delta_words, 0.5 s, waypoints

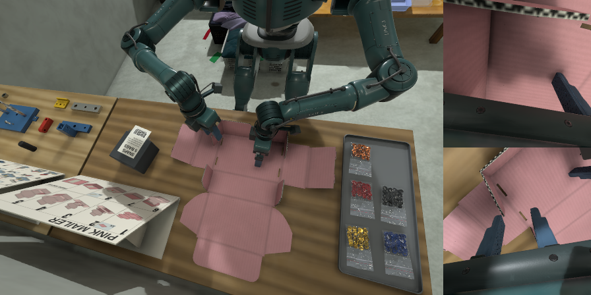R -122 594 330, 20 97 -11, 77 -23 -60, 39. L 31 688 308, -8 100 0, -27 -2 -96, 109. Base. Camera 702, -14 90 42, 99 16 0

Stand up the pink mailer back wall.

R left 25 up 1 near 94 tipaway 8 cw 49 tipleft 4 open 56 L down 15 tipaway 3 tipright 1 open 1 B500500500
